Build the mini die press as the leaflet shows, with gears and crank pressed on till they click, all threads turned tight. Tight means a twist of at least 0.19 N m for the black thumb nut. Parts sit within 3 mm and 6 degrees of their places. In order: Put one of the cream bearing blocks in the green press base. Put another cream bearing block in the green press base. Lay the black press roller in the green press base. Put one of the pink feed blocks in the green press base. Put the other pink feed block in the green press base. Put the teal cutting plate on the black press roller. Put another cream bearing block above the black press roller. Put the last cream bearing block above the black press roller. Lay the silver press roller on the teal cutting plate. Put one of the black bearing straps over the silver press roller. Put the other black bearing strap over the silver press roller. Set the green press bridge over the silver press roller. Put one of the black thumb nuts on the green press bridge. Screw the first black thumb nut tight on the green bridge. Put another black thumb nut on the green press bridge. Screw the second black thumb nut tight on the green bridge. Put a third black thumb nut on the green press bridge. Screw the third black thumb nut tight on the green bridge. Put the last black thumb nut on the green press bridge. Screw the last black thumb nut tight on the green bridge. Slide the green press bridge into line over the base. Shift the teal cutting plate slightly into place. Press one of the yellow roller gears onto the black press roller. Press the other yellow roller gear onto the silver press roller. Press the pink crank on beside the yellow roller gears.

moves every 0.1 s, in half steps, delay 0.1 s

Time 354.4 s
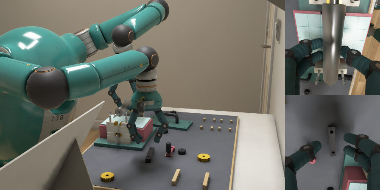C515 R500595489500600500402500520036t500473645i512526647m488526647e444543440 L481584535500600501405500531024t500520645i512479646m488479646e514508600

L499524503
L500518500502500499500
L500514500
L500512500
L500508500
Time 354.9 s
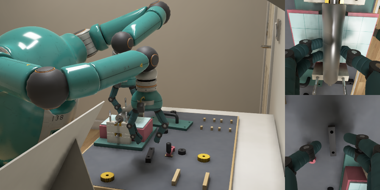C515 R500595489500600500402500520036t500473645i512526647m488526647e444543440 L481590536501600501405500531024t500520645i512479646m488479646e515511598

hold
hold
hold
L500506500
L500514500
hold
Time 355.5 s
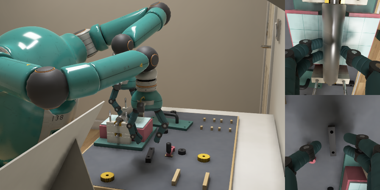C515 R500595489500600500402500520036t500473645i512526647m488526647e444543440 L481591536501600501405500531024t500520645i512479646m488479646e515512598

L500502500
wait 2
L500500500t500487495i500511497m500511497
Lt500501500i500501500m500501500
Lt500501500i500499500m500499500
Lt500502500i500497500m500497500
Lt500503500i500496500m500496500
Lt500508500i500493500m500493500
